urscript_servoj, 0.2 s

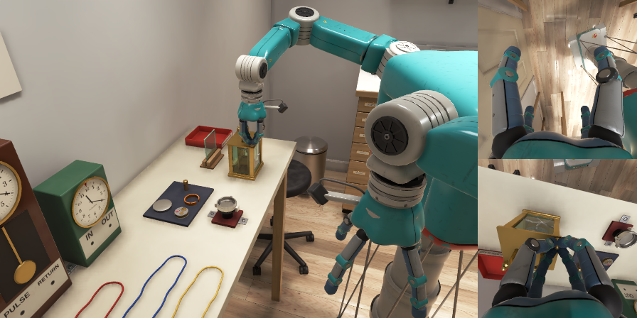R joints 96 61 -92 105 -78 75 -157, 455 -227 142, 1 0 -100, 80 60 1, 5, tips 0 -9 123, 9 0 123, 0 9 123, -9 0 123. L joints 81 98 -61 135 -67 91 -9, 299 341 234, 0 0 -100, 40 -91 0, 126, tips 0 73 123, 73 0 123, 0 -73 123, -73 0 123. Torso joints 505. Base. Camera 473 663 604, 2 -86 -51, -100 -1 -3
servoj([1.6745, 1.0696, -1.6141, 1.8300, -1.3568, 1.3064, -2.7372]) # right
rq_move(245) # right
set_thumb([0.000, -0.009, 0.123]) # right
set_index([0.009, 0.000, 0.123]) # right
set_middle([0.000, 0.009, 0.123]) # right
set_ring([-0.009, 0.000, 0.123]) # right
servoj([1.4215, 1.7105, -1.0595, 2.3510, -1.1636, 1.5891, -0.1616]) # left
rq_move(0) # left
set_thumb([0.000, 0.073, 0.123]) # left
set_index([0.073, 0.000, 0.123]) # left
set_middle([0.000, -0.073, 0.123]) # left
set_ring([-0.073, 0.000, 0.123]) # left
set_torso([0.505])
set_base([0.000, 0.000, 0.0000])

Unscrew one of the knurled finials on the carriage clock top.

servoj([1.6743, 1.0695, -1.6167, 1.8282, -1.3556, 1.3105, -2.7240]) # right
rq_move(255) # right
set_thumb([0.000, -0.003, 0.119]) # right
set_index([0.001, -0.002, 0.118]) # right
set_middle([0.000, 0.001, 0.119]) # right
set_ring([-0.001, -0.002, 0.118]) # right
servoj([1.4225, 1.7085, -1.0592, 2.3508, -1.1635, 1.5902, -0.1596]) # left
set_base([0.000, 0.000, 0.0004])
